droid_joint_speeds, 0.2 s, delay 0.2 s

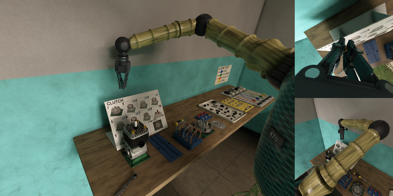R joints 124 52 47 95 107 72 -65, 786 -402 355, 5 -2 -100, -99 -15 -5, 8. Torso joints 811. Base. Camera 453 347 642, 21 -89 -41, -97 -24 4

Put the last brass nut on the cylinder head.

[-0.11, -0.02, 0.14, 0.29, -0.08, -0.04, -1.50, 1.00, 0.000, 0.000, 0.000, 0.00]
